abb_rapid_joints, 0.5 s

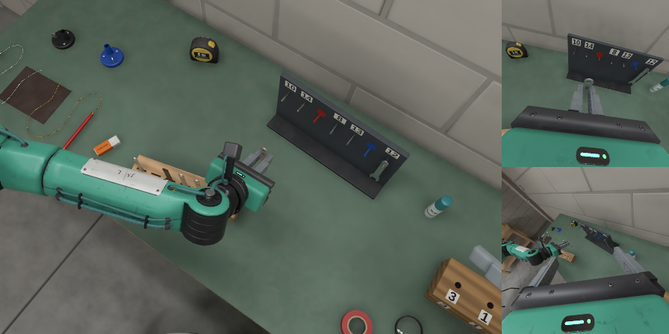R joints 34 46 -14 107 -90 72 -7, 625 -252 424, 41 76 -51, 71 -61 -34, 110. L joints 48 35 -80 109 -3 -74 -96, 634 126 188, 84 2 -55, 3 -100 0, 11. Torso joints 819. Camera 352 -40 971, 30 21 -93, 57 -82 0
T_ROB_R: MoveAbsJ [34.4,45.9,-14.4,106.8,-90.0,71.9,-7.4], vmax, fine, tool0;
T_ROB_R: g_MoveTo 110.0;
T_ROB_L: MoveAbsJ [48.2,35.4,-79.7,109.0,-3.0,-74.0,-96.3], vmax, fine, tool0;
T_ROB_L: g_MoveTo 10.7;
Set_torso [819.0];

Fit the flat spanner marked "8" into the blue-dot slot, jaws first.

T_ROB_R: MoveAbsJ [34.6,45.9,-14.4,106.6,-90.1,71.9,-7.4], vmax, fine, tool0;
T_ROB_L: MoveAbsJ [39.8,41.9,-80.7,117.9,-11.5,-85.3,-86.5], vmax, fine, tool0;
T_ROB_L: g_MoveTo 0.0;
